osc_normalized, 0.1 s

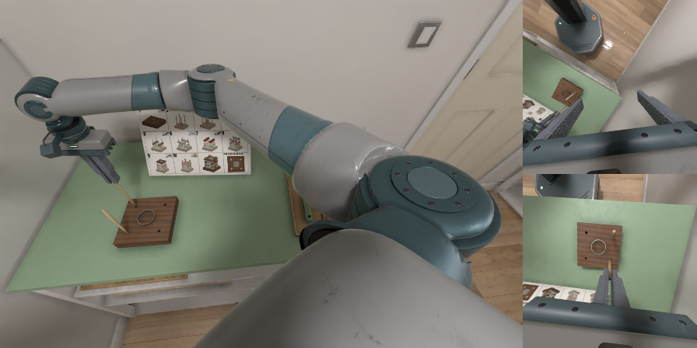R 702 -33 980, 0 0 -100, 71 71 0, 6. L 562 292 1240, 0 0 -100, 0 100 0, 128. Base. Head -46 50. Camera 110 -52 1485, 44 -46 -77, -72 -70 0

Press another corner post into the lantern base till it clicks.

[0.000, 0.000, 0.000, 0.000, 0.000, 0.000, 1.00, -0.001, -0.003, 0.001, 0.000, 0.000, 0.000, -1.00, 0.000, 0.000, 0.000, 0.000, 0.000]
